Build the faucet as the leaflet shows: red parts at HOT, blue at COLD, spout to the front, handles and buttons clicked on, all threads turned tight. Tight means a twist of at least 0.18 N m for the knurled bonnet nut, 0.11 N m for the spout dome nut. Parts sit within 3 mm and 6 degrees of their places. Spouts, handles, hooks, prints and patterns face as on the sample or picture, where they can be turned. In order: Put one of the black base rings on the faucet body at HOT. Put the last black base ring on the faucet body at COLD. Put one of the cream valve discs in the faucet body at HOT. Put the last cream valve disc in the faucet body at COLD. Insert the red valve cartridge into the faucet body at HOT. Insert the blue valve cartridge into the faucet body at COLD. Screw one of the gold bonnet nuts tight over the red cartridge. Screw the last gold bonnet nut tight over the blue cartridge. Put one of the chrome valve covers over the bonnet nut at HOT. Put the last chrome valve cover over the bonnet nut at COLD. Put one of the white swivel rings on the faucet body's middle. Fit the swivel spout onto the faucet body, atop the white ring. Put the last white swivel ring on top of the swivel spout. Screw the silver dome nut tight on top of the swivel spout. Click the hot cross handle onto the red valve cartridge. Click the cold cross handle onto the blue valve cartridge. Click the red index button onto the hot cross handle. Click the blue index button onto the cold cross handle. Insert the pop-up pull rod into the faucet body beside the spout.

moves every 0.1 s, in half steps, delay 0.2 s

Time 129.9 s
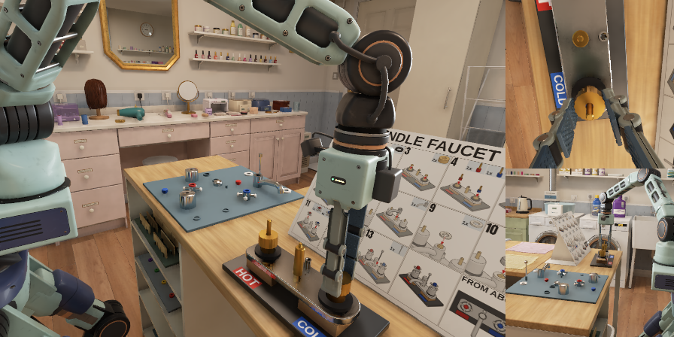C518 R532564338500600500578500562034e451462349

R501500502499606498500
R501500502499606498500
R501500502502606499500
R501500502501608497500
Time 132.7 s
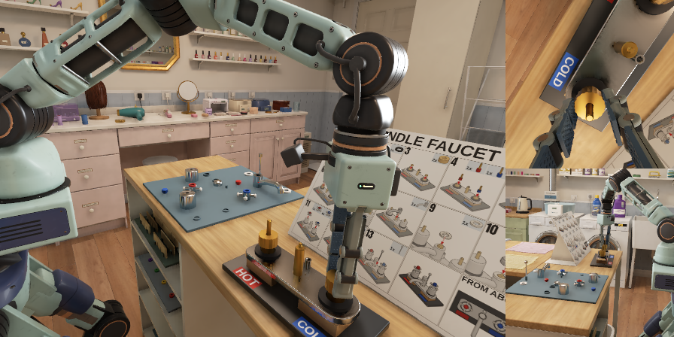C518 R532565338500600500516500599034e463469386

hold
R500500500500500500500
hold
hold
hold
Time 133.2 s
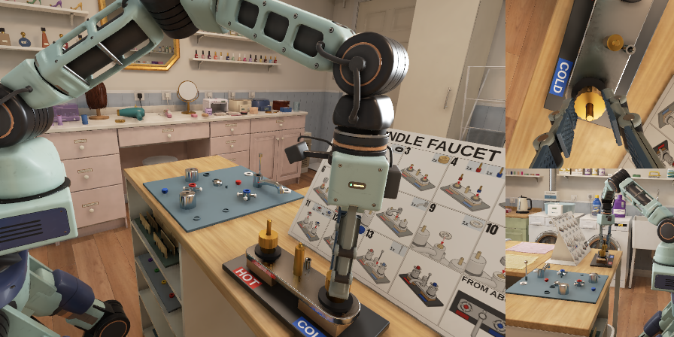C518 R532565338500600500526500597034e463469386

R500500500500500500500
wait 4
R500500500500500500510
hold
hold
hold
R500500500500484500500
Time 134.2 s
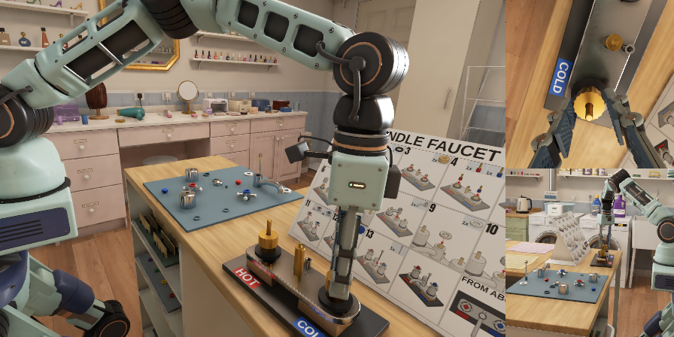C518 R532565338500600500526500597045e463469386

R500500500500454500500
R500498500500426500500
R500500500500406500500
R501500502500398500500
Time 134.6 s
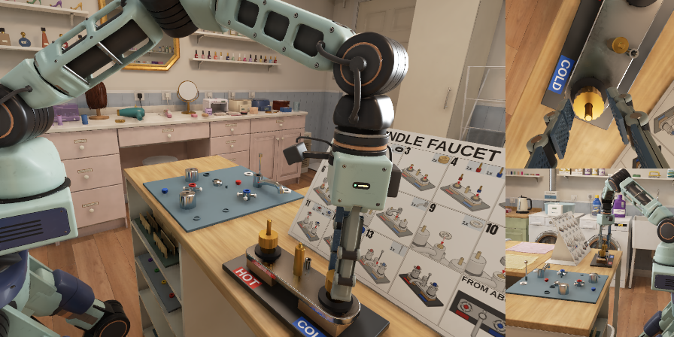C518 R532565338500600500503500600045e463468384

R500500500498396501500
R500500500500392500500
R500498500500392500500
R499500498500394500500
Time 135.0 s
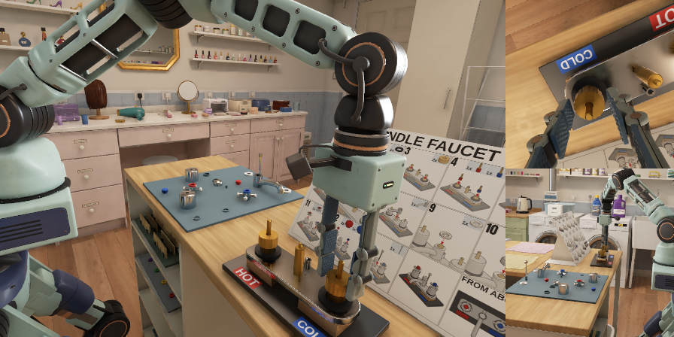C518 R532565338500600500432500573045e461465379

R498500501500394500500
R500500500500396500500
R500500500500396500500
R500500500500392500500
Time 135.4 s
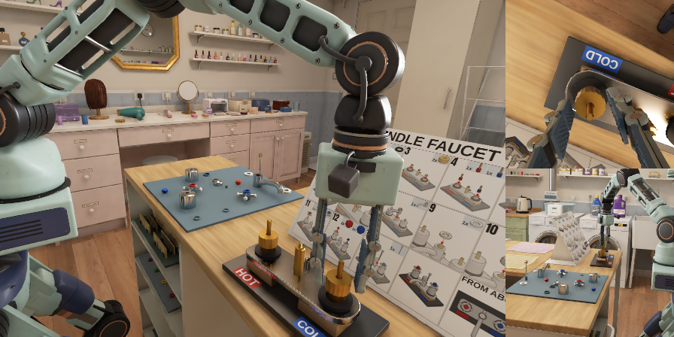C518 R532564338500600500400500501045e458462374

R500500500500392500500
R500500500498394501500
R500500500498394501500
R500500500500394500500
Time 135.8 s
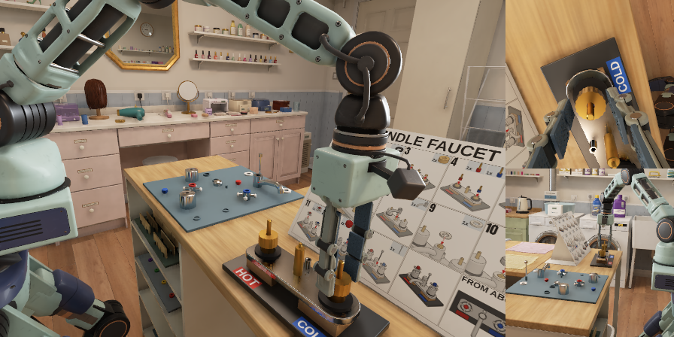C518 R532564338500600500430500428045e457461368

R500500500500394500500
R500500500500394500500
R500500500501394502500
R499500498498396501500
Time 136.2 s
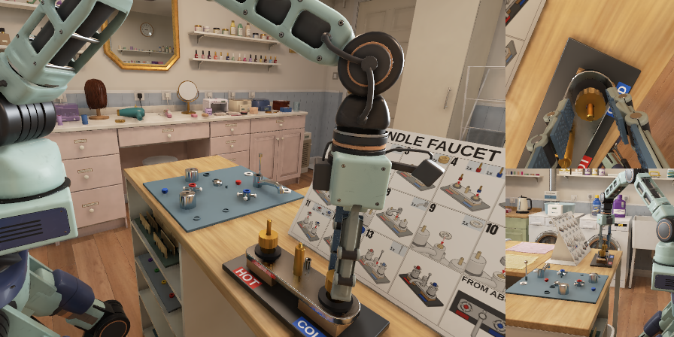C518 R532564338500600500504500400045e455460363

R500502500498392501500
R501500502500394500500
R500500500500394500500
R500500500500394500500
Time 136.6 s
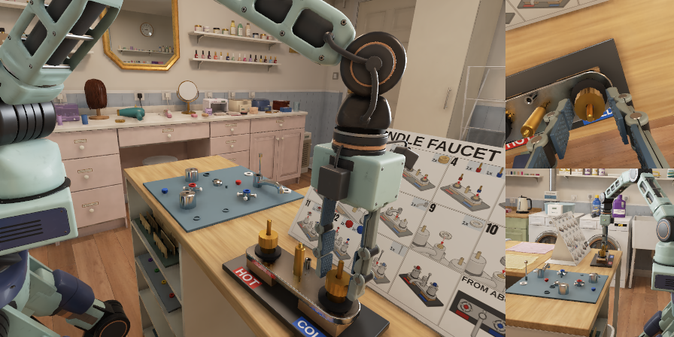C518 R532564338500600500575500434045e453460357

R500500500500392500500
R500500500500394500500
R500500500498394501500
R500500500498394501500
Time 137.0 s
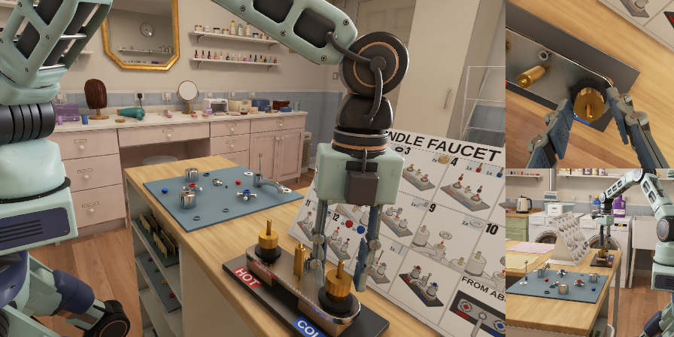C518 R532564338500600500600500509045e452461351

R500502500500394500500
R499502498501406502500
R500500500501432502500
R501500502500458500500
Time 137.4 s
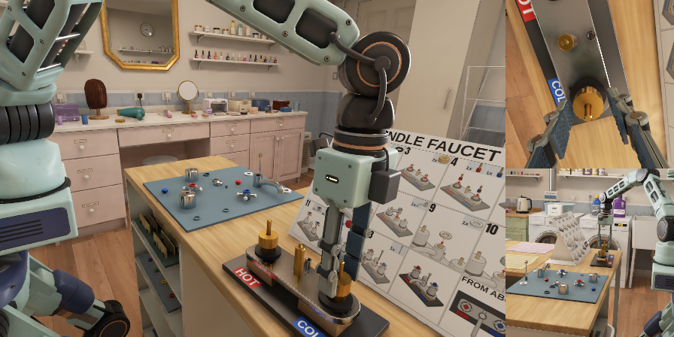C518 R532565338500600500564500577045e451462346

hold
R500500500500496500500
hold
R499500498500500500483
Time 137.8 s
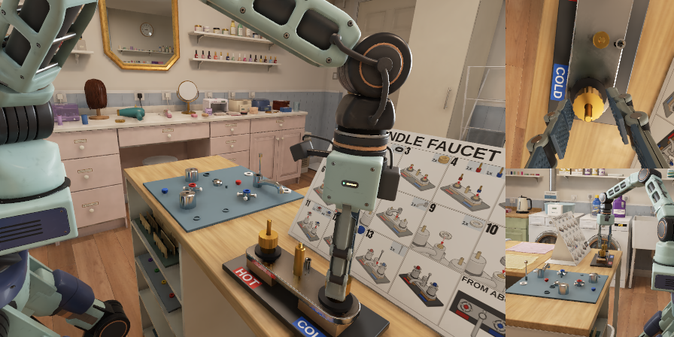C518 R532564338500600500541500591045e450463345

hold
R500500500
hold
hold
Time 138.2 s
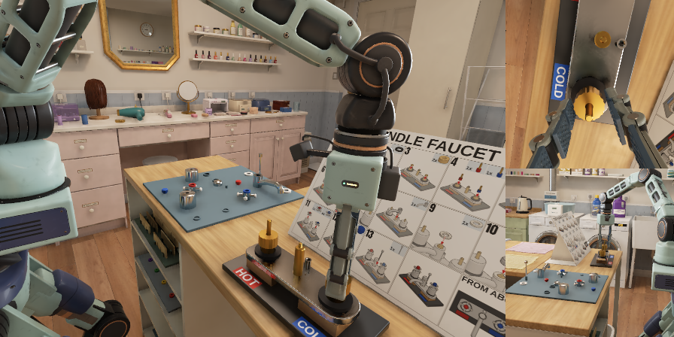C518 R532564338500600500541500591035e450463345

hold
R501500502500516500490
R501500502500544500500
R501500502502572499500
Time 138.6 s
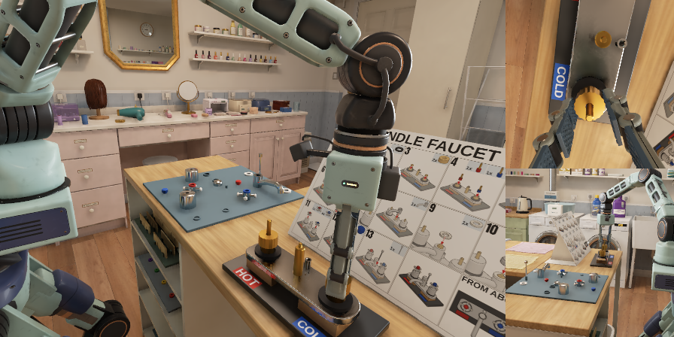C518 R532564338500600500542500591035e450463345

R501500502502592499500
R501500502501604497500
R501500502499606498500
R501500502502606499500
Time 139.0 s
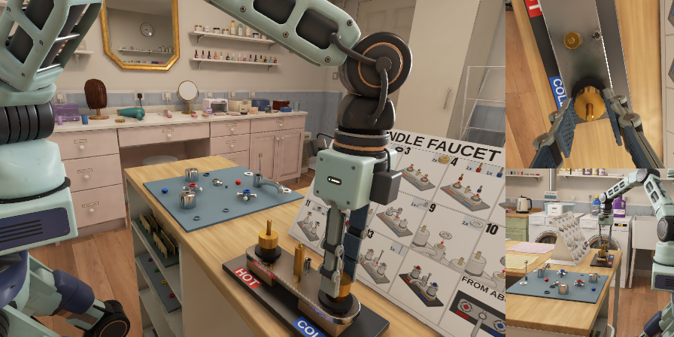C518 R532565338499600500585500552035e452461350

R501500502502606499500
R501500502499606498500
R501500502499606498500
R501500502501608497500
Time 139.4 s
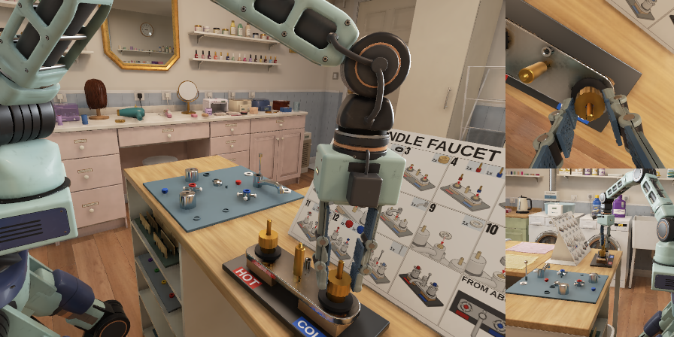C518 R532565338499600500597501475035e453461356

R501500502501606497500
R501500502499604498500
R501500502500606500500
R501500502500608500500
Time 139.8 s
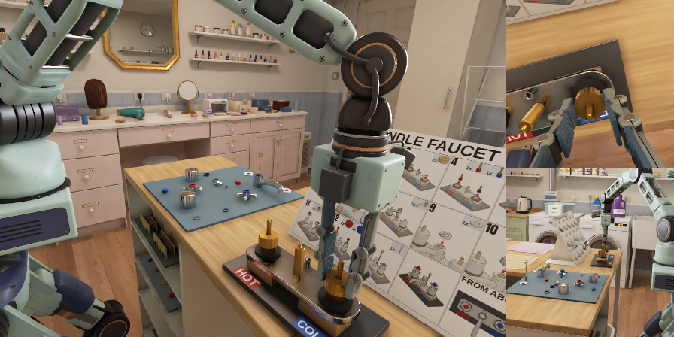C518 R532565338500600501548501412035e455460361

R501500502499608498500
R501500502499606498500
R503500501500606500500
R503500501500606500500
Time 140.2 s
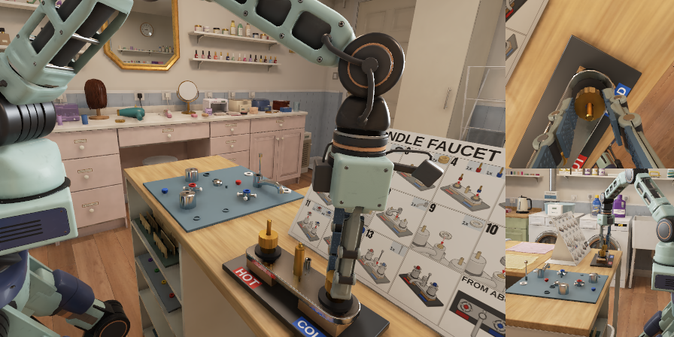C518 R532565338500600500470500405035e456460367

R503500501500606500500
R501500502499606498500
R501498502499606498500
R501498502500608500500
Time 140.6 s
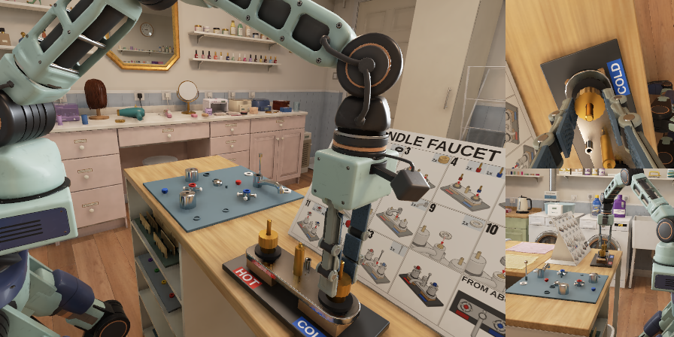C518 R532565338500600500410500455035e458462373

R501498502502608499500
R501498502502608499500
R501498502499606498500
R501498502499606498500
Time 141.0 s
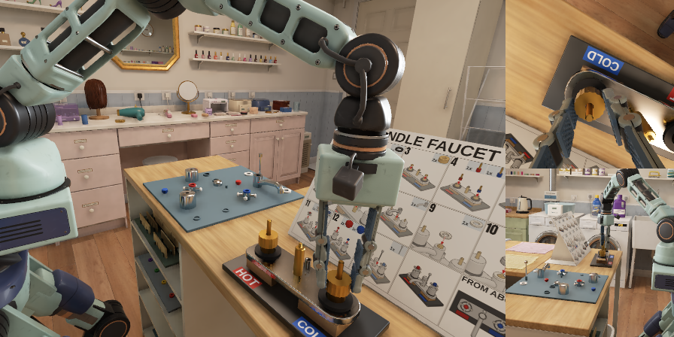C518 R532565338500600500406500535035e460464378

R501498502499606498500
R501498502499606498500
R501498502499608498500
R501498502499594498500
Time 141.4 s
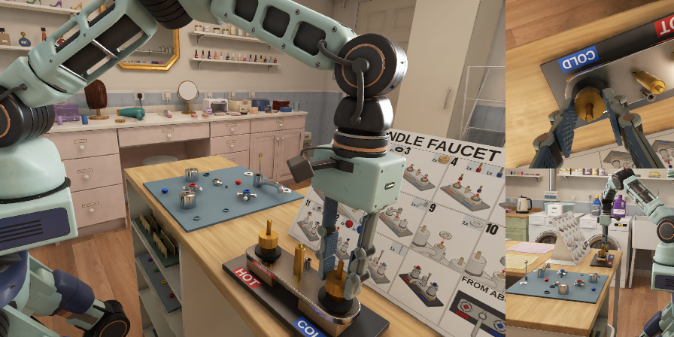C518 R532565338500600500460500592035e462467383

R501498502500570500500
R501498502500542500500
R501498502500518500500
hold
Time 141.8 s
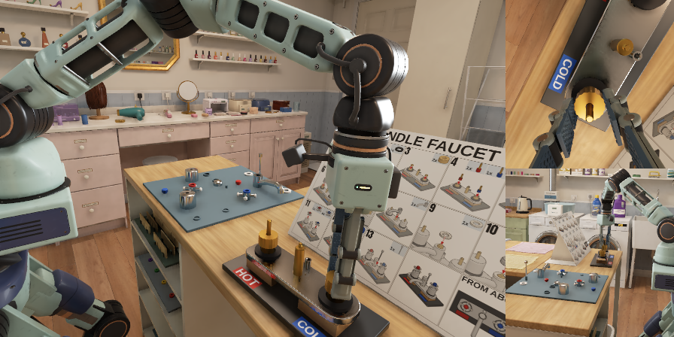C518 R532565338500600500521500598035e464470386

hold
R501498502499498498510
hold
R501498502500498500500
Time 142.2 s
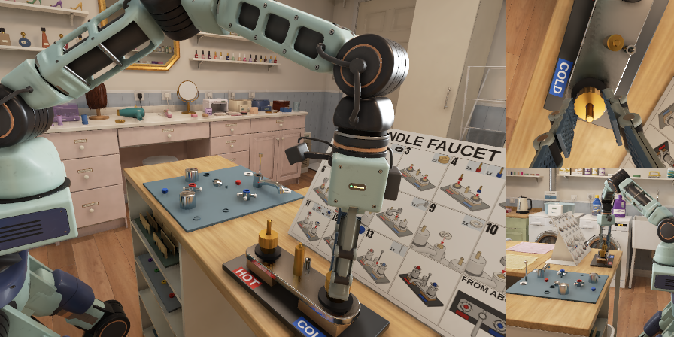C518 R532565338500600500526500597035e464469386

hold
R497502499500496500500
R497502499500472500500
R500500500500442500500
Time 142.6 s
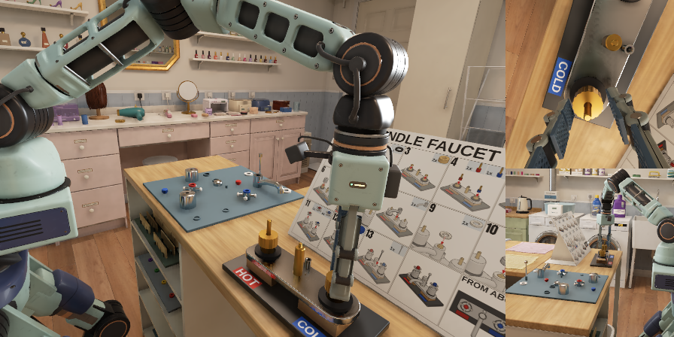C518 R532565338500600500524500597045e463469386

R501500497498418501500
R499500498498404501500
R500500500500396500500
R500500500500394500500
